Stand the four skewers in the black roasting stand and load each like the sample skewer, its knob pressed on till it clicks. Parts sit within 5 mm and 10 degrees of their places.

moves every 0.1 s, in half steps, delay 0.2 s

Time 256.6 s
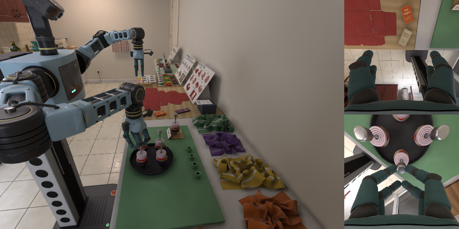C528 R466606382500600500578500438015t519484630i519515630m481507628r481492628e423547319 L450567520500600500512500401112t519566631i519434631m481434631r481566631e383525556

Rt500503499i500496499
R498496498t500501500i500501500
R498482498t500498500i500502500m500502500r500498500
R498464502t500495500i500504500m500505500r500495500
R496448522t500488500i500510500m500515502r500486502
R497446548t500480501i500520501m500526503r500475503
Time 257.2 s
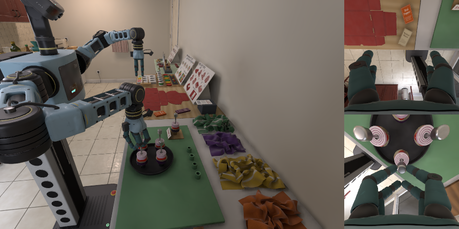C528 R466606382500600500578500438018t519483630i519517631m481507628r481491628e423547319 L450567520500600500512500401112t519566631i519434631m481434631r481566631e383525556

R498462582i500517500m500524502r500477502e563478555
R500486606i500512500m500517501r500483501
R500530606t500497500
R500570592m500505501
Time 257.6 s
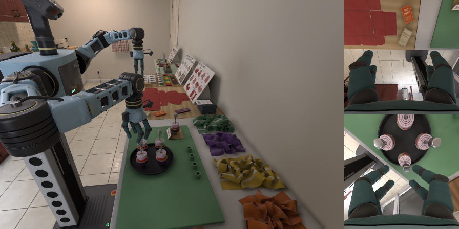C528 R466598389500600500578500438051t519465631i519533631m481528631r481471631e428545322 L450567520500600500512500401112t519566631i519434631m481434631r481566631e383525556

R497604562m500503500
R497618534
R496610514
R496588504
